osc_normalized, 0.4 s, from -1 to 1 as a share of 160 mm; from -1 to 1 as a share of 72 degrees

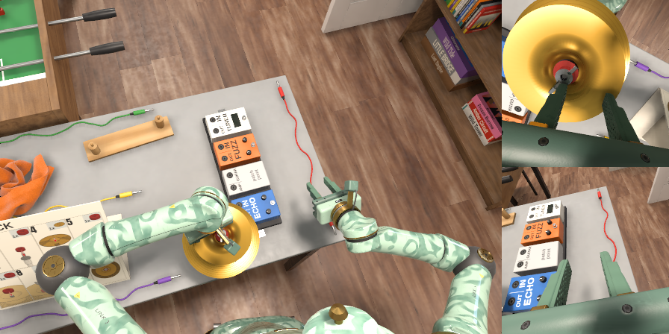R 502 -121 188, 79 21 -57, 26 -96 0, 40. L 393 179 193, 0 0 -100, -41 91 0, 48. Base. Camera 167 177 1204, 36 -11 -93, -9 -99 8

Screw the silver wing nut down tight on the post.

[0.000, 0.000, 0.000, 0.000, 0.000, 0.000, 0.28, -0.046, -0.171, -0.022, -0.004, -0.001, -0.043, 0.15, 0.001, 0.001, 0.000]
